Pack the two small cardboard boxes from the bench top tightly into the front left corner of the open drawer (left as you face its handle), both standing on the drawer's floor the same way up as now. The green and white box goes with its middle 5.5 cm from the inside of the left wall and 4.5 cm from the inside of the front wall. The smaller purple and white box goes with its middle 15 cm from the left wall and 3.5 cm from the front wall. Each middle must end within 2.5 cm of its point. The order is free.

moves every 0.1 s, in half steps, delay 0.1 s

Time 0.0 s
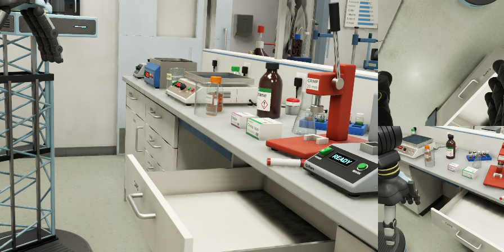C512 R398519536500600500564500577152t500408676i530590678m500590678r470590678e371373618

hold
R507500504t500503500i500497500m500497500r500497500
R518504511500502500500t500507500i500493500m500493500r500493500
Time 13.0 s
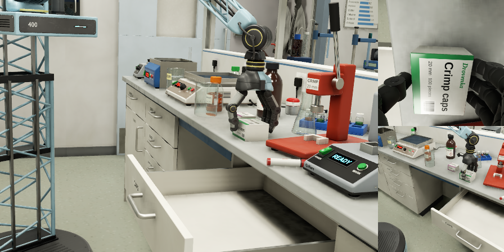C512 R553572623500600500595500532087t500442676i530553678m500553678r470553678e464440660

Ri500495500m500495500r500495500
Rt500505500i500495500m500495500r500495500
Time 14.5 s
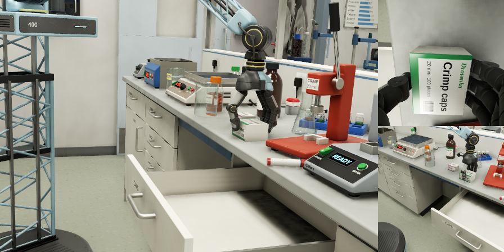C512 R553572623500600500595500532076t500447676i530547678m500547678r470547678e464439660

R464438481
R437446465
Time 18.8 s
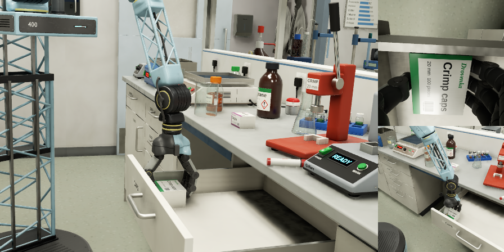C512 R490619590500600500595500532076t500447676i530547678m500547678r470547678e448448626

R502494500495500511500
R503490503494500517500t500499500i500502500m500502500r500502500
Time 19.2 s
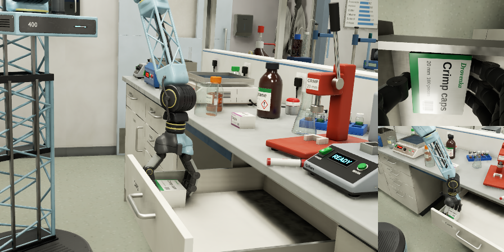C512 R490618590493600498595508532079t500445676i530548678m500548678r470548678e452450632

R511484505487500534500t500494500i500507500m500507500r500506500
R513482505487500536500
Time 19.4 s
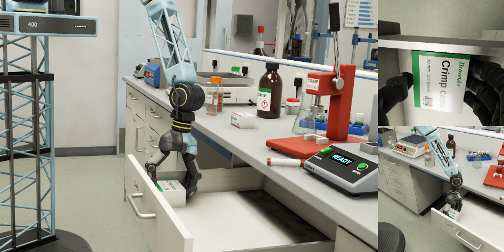C512 R491617590483598495593518531082t500444676i530550678m500550678r470550678e457453640

R511484505487498534500t500498500m500503500
R508490502490498522500t500501500
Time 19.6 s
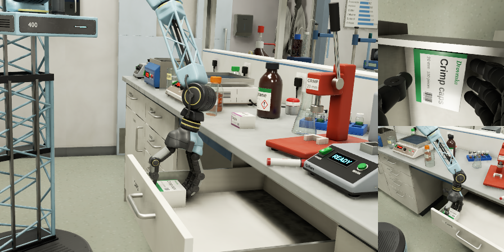C512 R492615590471595491590531530090t500440676i530554678m500554678r470554678e462458648

R502496500496500509500t500503500
hold
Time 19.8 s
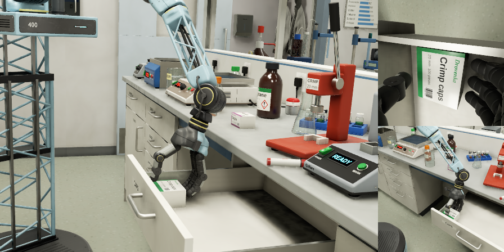C512 R493613591462592487587540530092t500440676i530555678m500555678r470554678e464462653

hold
R496500499499500504500i500499500m500499500r500499500
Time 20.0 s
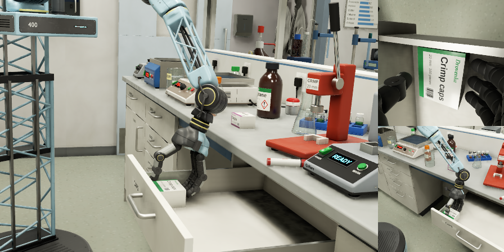C512 R492613590462591487587541529090t500441676i530555678m500555678r470555678e464463653

R490498498498500508500t500504500i500495500m500495500r500495500
R486500497496500509500t500508500i500492500m500492500r500492500
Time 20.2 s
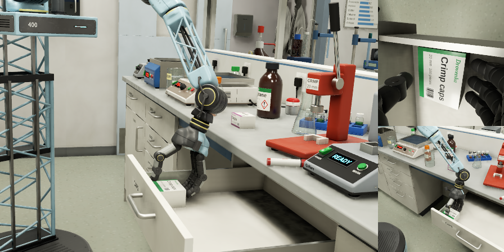C512 R492613590461591487586541529089t500442676i530555678m500555678r470554678e464464653

R487500495496500509500t500511500i500489500m500489500r500489500
R486500497498500510500t500506500i500496500m500500499r500500499
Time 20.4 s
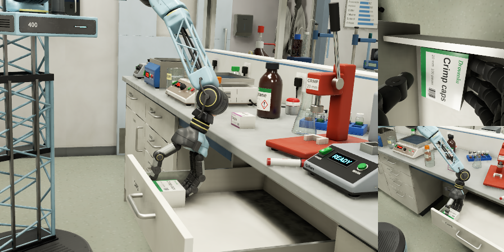C512 R491613590458590486585544528083t500445676i530552678m500552678r470551678e464465654

R487500495498500510500t500500499i500501500m500501500r500501500
R487500495496498509500t500499500i500503500m500502500r500502500
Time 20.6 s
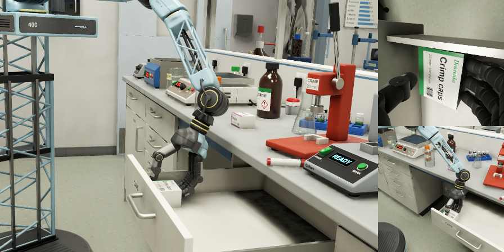C512 R489613590455588485583548528073t500450676i530547678m500547678r470546678e464467655

R486500497496500509500
R486502497498500510500t500505500i500496500m500495500r500495500
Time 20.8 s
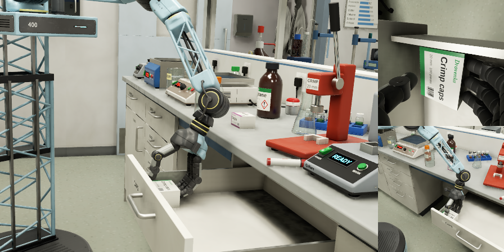C512 R488613589452586484582551528077t500449676i530549678m500549678r470549678e465468655

R485502494498500510500
R481502493
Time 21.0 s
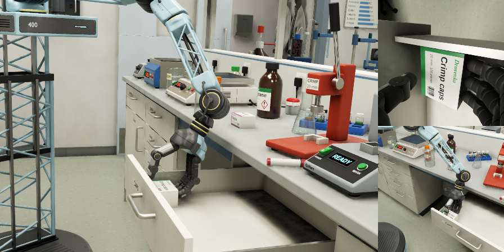C512 R487613589449585483580553527075t500450676i530549678m500549678r470549678e465470656

R481500495t500504500i500496500m500496500r500496500
Rt500504500i500496500m500496500r500496500
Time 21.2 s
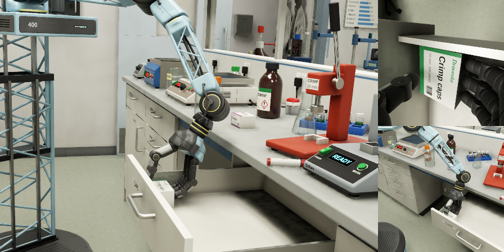C512 R485613588447583482579555527069t500453676i530546678m500546678r470545678e465471656

Ri500496500m500496500r500496500
R500500500t500504499i500496499m500496499r500496499
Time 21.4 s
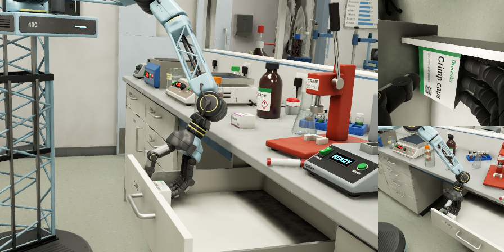C512 R483613588447583482579556527066t500455676i530544678m500544678r470544678e465470656

Rt500499500i500499500m500499500r500499500
R500498500t500497500i500501500m500502500r500502500
